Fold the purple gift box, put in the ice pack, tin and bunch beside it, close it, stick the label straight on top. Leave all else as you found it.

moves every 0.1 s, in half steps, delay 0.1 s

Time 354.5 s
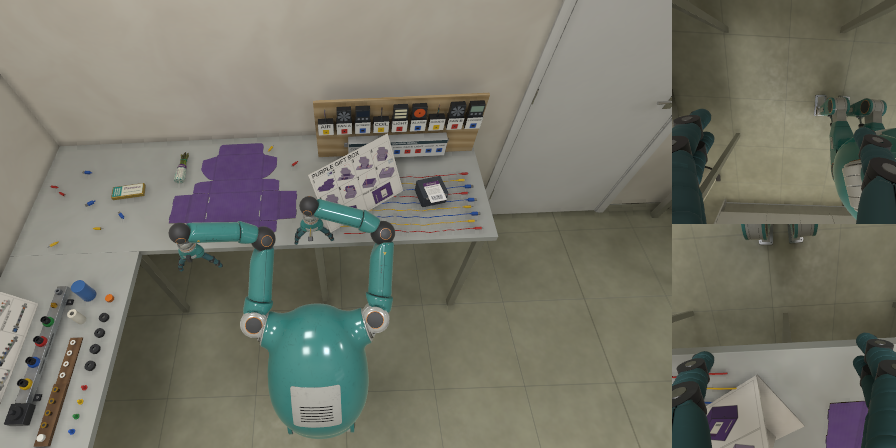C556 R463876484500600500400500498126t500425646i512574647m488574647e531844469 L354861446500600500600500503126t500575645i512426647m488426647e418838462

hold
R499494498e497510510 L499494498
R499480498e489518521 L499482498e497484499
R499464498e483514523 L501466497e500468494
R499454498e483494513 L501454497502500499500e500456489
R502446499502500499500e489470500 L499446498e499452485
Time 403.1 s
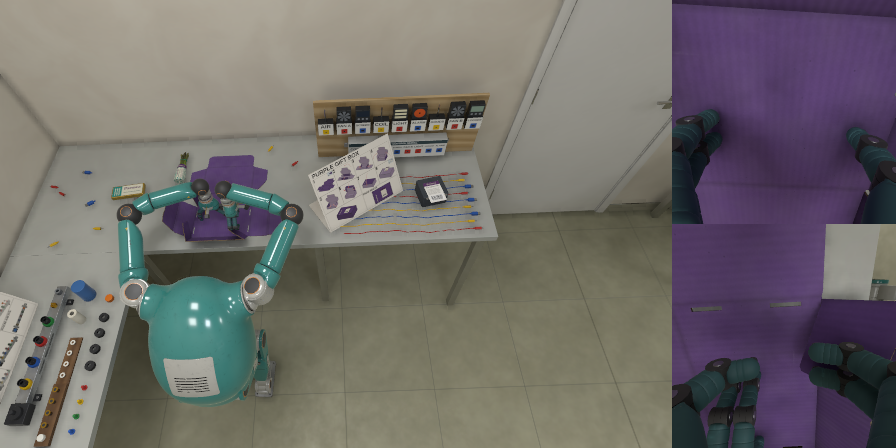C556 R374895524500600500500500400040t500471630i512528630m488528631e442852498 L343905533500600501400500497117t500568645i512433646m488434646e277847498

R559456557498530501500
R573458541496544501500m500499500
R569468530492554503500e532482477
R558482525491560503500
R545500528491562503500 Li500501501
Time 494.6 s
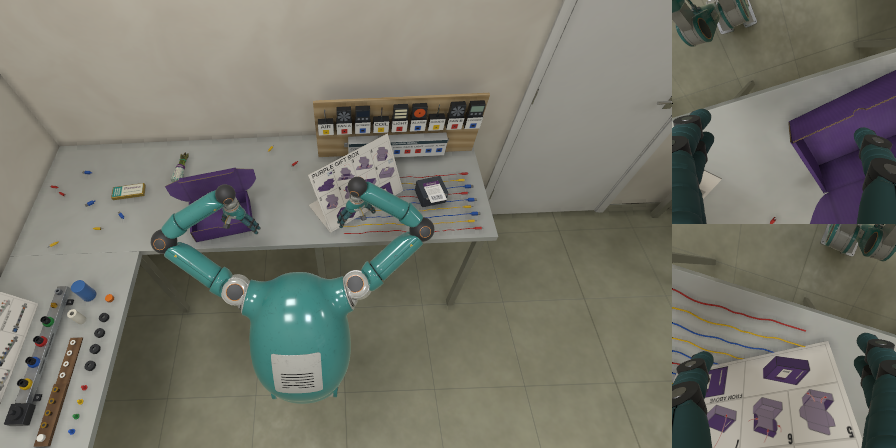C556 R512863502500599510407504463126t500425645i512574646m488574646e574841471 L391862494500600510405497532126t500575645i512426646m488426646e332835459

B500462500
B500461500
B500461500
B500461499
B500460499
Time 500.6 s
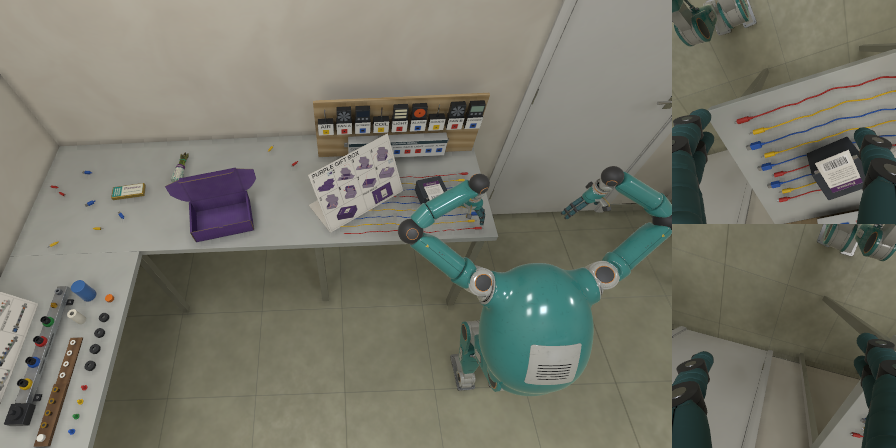C556 R739863508500599510407504464126t500425645i512574646m488574646e800841478 L618862501500600510405497532126t500575645i512426646m488426646e559835465

B500486500
B500487500
B500489500
B500490500
B500490500
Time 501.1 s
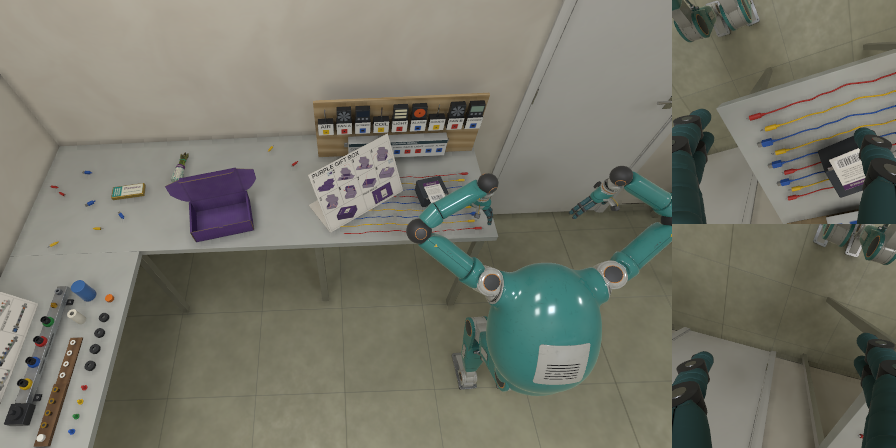C556 R746863508500599510407504464126t500425645i512574646m488574646e807841478 L625862501500600510405497532126t500575645i512426646m488426646e565835466

B500491500
B500493500
B500494500
B500495500
B500496500
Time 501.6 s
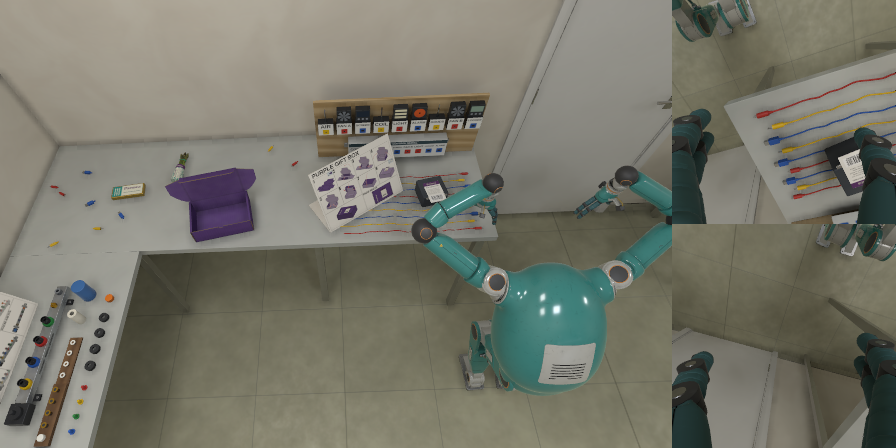C556 R750863508500599510407504464126t500425645i512574646m488574646e811841478 L629862501500600510405497532126t500575645i512426646m488426646e569835466

B500497500
hold
hold
hold
R500514540503504501500t500508500i500492500m500492500
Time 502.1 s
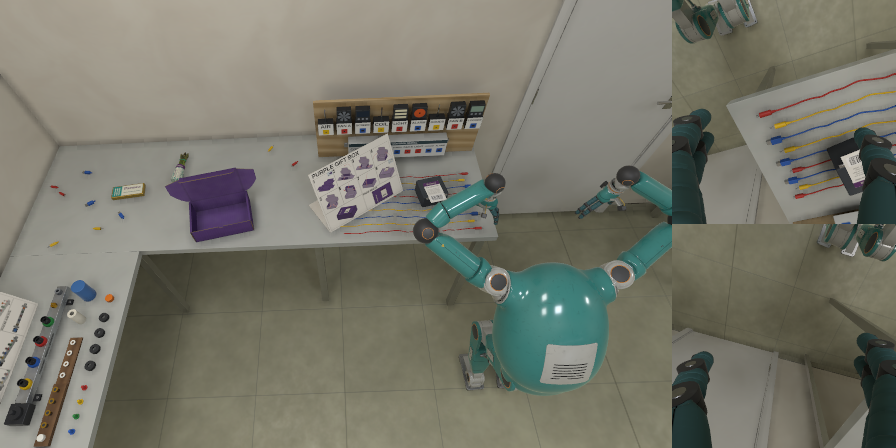C556 R752863508500599510407504464126t500425645i512574646m488574646e812841478 L630862501500600510405497532126t500575645i512426646m488426646e570835466

R500530581503508501500t500512500i500488500m500488500
R498538599503512501500t500511500i500489500m500488500
R498540603503512503500t500509500i500489500m500489500
R498538603505512502500t500507500i500489500m500489500e475514537
R498538605505512502500t500506500i500489500m500489500e473510536
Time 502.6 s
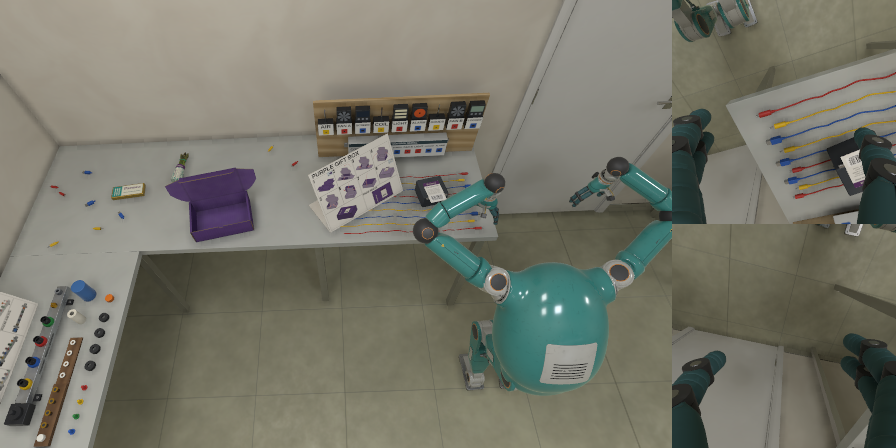C556 R751872531499599512404503472103t500439646i512559647m488559647e806846487 L630862501500600510405497532126t500575645i512426646m488426646e570835466

R498538605505510502500t500506500i500496500m500496500
R498540605505510502500t500506500i500496500m500496500
R498540605506512500500t500507500i500496500m500496500
R498538605506512500500t500499500i500497500m500497500
R498538603505512502500t500509500i500489500m500489500
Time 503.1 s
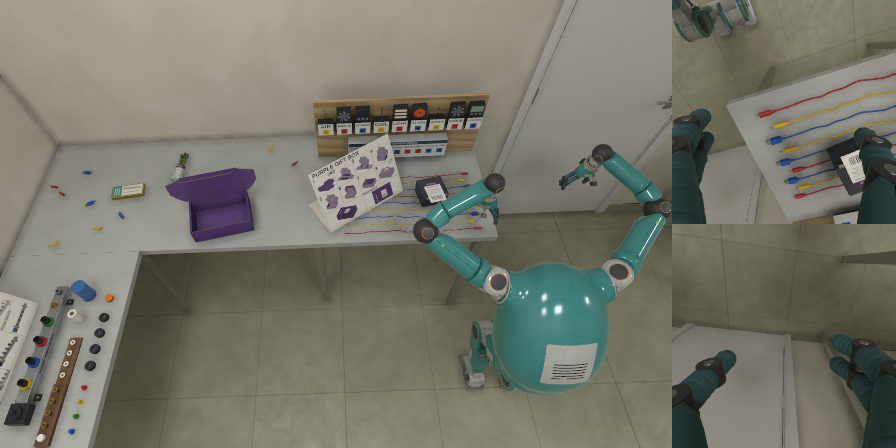C556 R751882560500599515402502482084t500448646i512549647m488549647e795851499 L631862501500600510405497532126t500575645i512426646m488426646e570835466

R498538603505512502500t500503500i500499500m500499500e442514540
R498540605505512502500t500502500i500500499m500499500e434512539
R498536603507512502500t500499500i500504500m500504500
R498530588507510502500t500500499i500502500m500502500
R498526571504508500500
